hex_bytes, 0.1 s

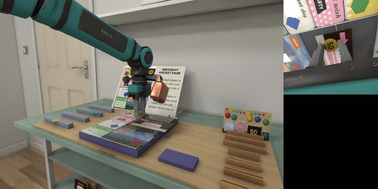R -8 207 676, 0 100 0, 52 1 86, 35. Camera 288, 0 19 98, 100 0 0

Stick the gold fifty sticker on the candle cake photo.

6F3863807800800800B43
